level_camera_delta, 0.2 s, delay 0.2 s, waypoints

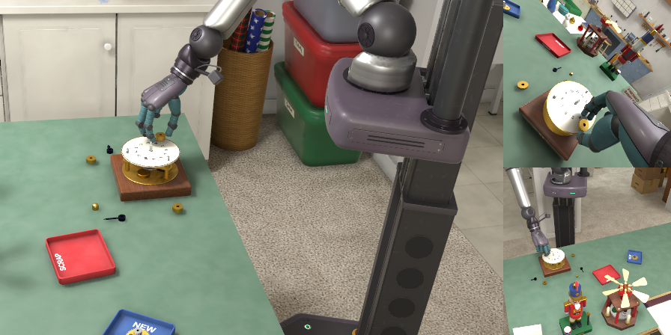R -120 879 1492, 0 100 0, -85 0 -53, 29, tips 15 24 125, 24 69 126, 6 69 126, -10 41 66, -22 39 60. Base. Camera 977, 6 54 84, 99 -11 0

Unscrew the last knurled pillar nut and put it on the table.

R500500500500614500499t500500500i500500500m500500500r500500500l500500500 B499500500
